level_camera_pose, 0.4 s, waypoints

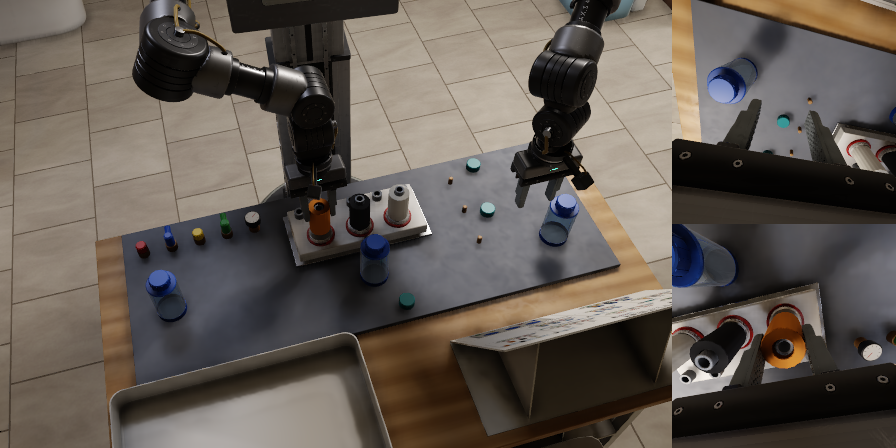R -61 1072 820, 3 99 -13, -96 0 -26, 42. L 354 1011 801, 1 100 0, -96 0 -26, 52. Base. Camera 1200, -2 81 59, 100 3 0
R485768455503599487404500474042 L589753450501600500404500474052 B500500500

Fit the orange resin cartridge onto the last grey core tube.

R485772455503599487404500474032 L589753450501600498404500474052
